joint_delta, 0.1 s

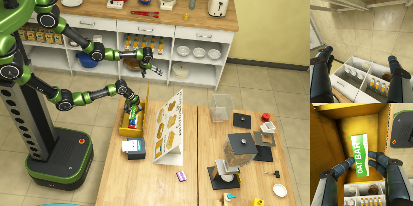R joints -28 26 75 -17 -64 -154, 634 37 925, 0 0 -100, -100 -7 0, 29, tips 0 -23 145, 12 22 147, -12 22 147. L joints 18 36 55 -13 -101 -16, 688 444 902, 45 16 -88, -89 4 -45, 126, tips 0 75 145, 12 -74 147, -12 -74 147. Torso joints 703. Base. Camera 904 -1119 2395, -7 65 -76, 98 18 6

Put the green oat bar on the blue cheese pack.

R495505491503505502485t500514496i500487496m500488497 B500500500
